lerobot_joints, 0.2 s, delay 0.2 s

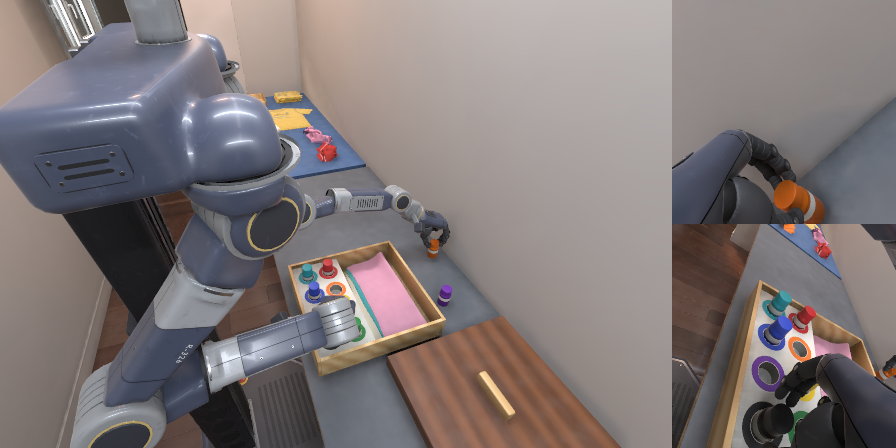R joints -20 -42 16 121 46 -65 -72, 205 -133 94, 0 0 -100, 39 92 0, 44, tips 15 18 124, 24 76 125, 7 76 125, -10 40 66, -21 40 59. L joints -37 35 46 51 -13 -32 -17, 642 56 61, 17 -3 -99, -97 19 -17, 22, tips 15 -28 124, 23 -65 125, 6 -65 125, -10 -43 56, -22 -42 51. Torso joints 722. Base. Camera 64 -524 750, 29 72 -63, 93 -38 -1
{"right_j1.pos": -20.0, "right_j2.pos": -42.2, "right_j3.pos": 16.0, "right_j4.pos": 121.1, "right_j5.pos": 46.4, "right_j6.pos": -64.8, "right_j7.pos": -72.4, "right_grip.pos": 45, "right_thumb_x.pos": 15.3, "right_thumb_y.pos": 17.7, "right_thumb_z.pos": 124.0, "right_index_x.pos": 23.9, "right_index_y.pos": 76.2, "right_index_z.pos": 125.0, "right_middle_x.pos": 6.6, "right_middle_y.pos": 76.3, "right_middle_z.pos": 124.9, "right_ring_x.pos": -9.7, "right_ring_y.pos": 40.4, "right_ring_z.pos": 65.7, "right_little_x.pos": -21.5, "right_little_y.pos": 39.5, "right_little_z.pos": 59.4, "left_j1.pos": -36.8, "left_j2.pos": 35.5, "left_j3.pos": 46.4, "left_j4.pos": 50.8, "left_j5.pos": -12.9, "left_j6.pos": -32.3, "left_j7.pos": -16.8, "left_grip.pos": 23, "left_thumb_x.pos": 15.4, "left_thumb_y.pos": -27.6, "left_thumb_z.pos": 124.0, "left_index_x.pos": 23.2, "left_index_y.pos": -65.1, "left_index_z.pos": 125.2, "left_middle_x.pos": 6.3, "left_middle_y.pos": -64.8, "left_middle_z.pos": 124.8, "left_ring_x.pos": -10.1, "left_ring_y.pos": -42.8, "left_ring_z.pos": 55.8, "left_little_x.pos": -21.9, "left_little_y.pos": -41.9, "left_little_z.pos": 50.6, "t1.pos": 722.3, "forward.pos": 0.0, "left.pos": 0.0, "turn_left.pos": 0.0}

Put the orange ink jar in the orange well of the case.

{"right_j1.pos": -19.3, "right_j2.pos": -41.8, "right_j3.pos": 18.4, "right_j4.pos": 126.4, "right_j5.pos": 46.7, "right_j6.pos": -70.3, "right_j7.pos": -69.6, "right_grip.pos": 45, "right_thumb_x.pos": 14.9, "right_thumb_y.pos": 17.9, "right_thumb_z.pos": 124.0, "right_index_x.pos": 23.9, "right_index_y.pos": 76.3, "right_index_z.pos": 125.0, "right_middle_x.pos": 6.6, "right_middle_y.pos": 76.3, "right_middle_z.pos": 124.9, "right_ring_x.pos": -9.7, "right_ring_y.pos": 40.5, "right_ring_z.pos": 65.0, "right_little_x.pos": -21.3, "right_little_y.pos": 39.5, "right_little_z.pos": 59.4, "left_j1.pos": -39.8, "left_j2.pos": 34.5, "left_j3.pos": 46.0, "left_j4.pos": 61.0, "left_j5.pos": -12.7, "left_j6.pos": -40.9, "left_j7.pos": -15.6, "left_grip.pos": 8, "left_thumb_x.pos": 16.1, "left_thumb_y.pos": -38.9, "left_thumb_z.pos": 121.3, "left_index_x.pos": 22.8, "left_index_y.pos": -59.9, "left_index_z.pos": 123.9, "left_middle_x.pos": 6.2, "left_middle_y.pos": -59.7, "left_middle_z.pos": 122.9, "left_ring_x.pos": -10.2, "left_ring_y.pos": -43.4, "left_ring_z.pos": 55.6, "left_little_x.pos": -21.2, "left_little_y.pos": -41.1, "left_little_z.pos": 51.1, "t1.pos": 722.7, "forward.pos": 0.0, "left.pos": 0.0, "turn_left.pos": 0.0}
